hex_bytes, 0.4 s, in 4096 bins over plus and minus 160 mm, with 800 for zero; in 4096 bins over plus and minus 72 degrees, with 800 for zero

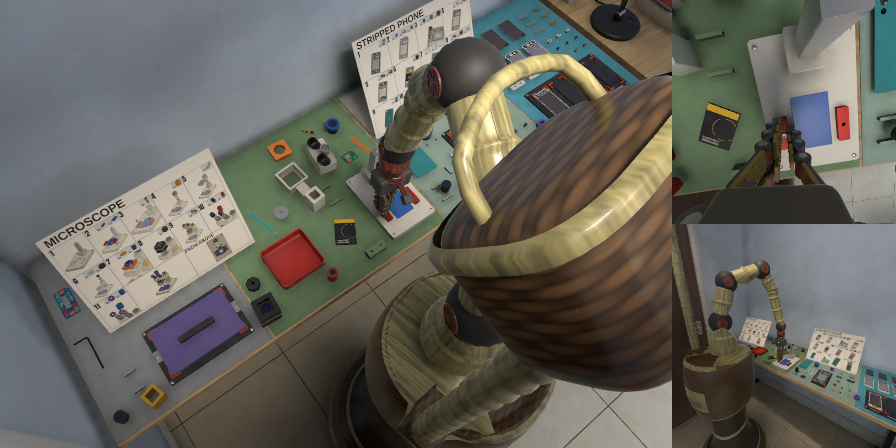R 167 1244 698, 0 100 0, 88 0 47, 7. Base. Camera 2092, 3 89 46, 100 -3 0

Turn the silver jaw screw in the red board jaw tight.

7E583D801803800D57FFF800800800
